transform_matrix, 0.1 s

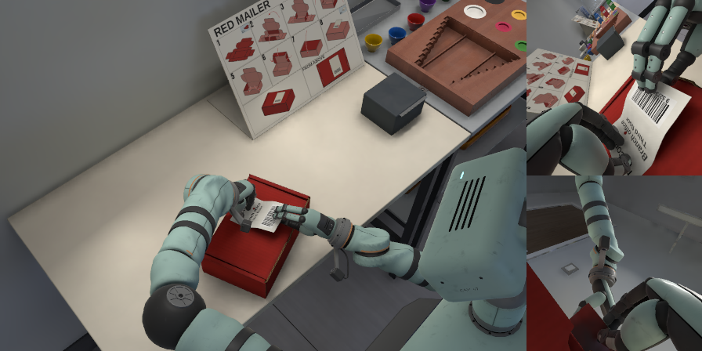R 489 -39 106, 89 34 -31, 24 24 94, 6, tips 12 29 104, 16 48 105, 5 47 105. L 566 -9 83, 1 0 -100, -28 96 0, 14, tips 13 -28 102, 17 -52 103, 3 -57 103. Base. Camera 55 438 1116, 42 -42 -80, -72 -70 -1
right matrix: -0.394 0.240 0.887 0.489 0.909 0.242 0.338 -0.039 -0.133 0.940 -0.314 0.106; gripper: 0.006; thumb: 0.012 0.029 0.104; index: 0.016 0.048 0.105; middle: 0.005 0.047 0.105
left matrix: -0.959 -0.284 0.011 0.566 -0.284 0.959 -0.001 -0.009 -0.010 -0.004 -1.000 0.083; gripper: 0.014; thumb: 0.013 -0.028 0.102; index: 0.017 -0.052 0.103; middle: 0.003 -0.057 0.103
base: 0.000 0.000 0.000

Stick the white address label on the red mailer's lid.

right matrix: -0.394 0.240 0.887 0.489 0.909 0.242 0.338 -0.039 -0.134 0.940 -0.314 0.106; gripper: 0.020; thumb: 0.013 0.020 0.104; index: 0.017 0.053 0.105; middle: 0.005 0.053 0.105
left matrix: -0.959 -0.284 0.008 0.566 -0.284 0.959 -0.003 -0.008 -0.007 -0.005 -1.000 0.078; gripper: 0.020; thumb: 0.013 -0.024 0.104; index: 0.017 -0.056 0.104; middle: 0.003 -0.059 0.105
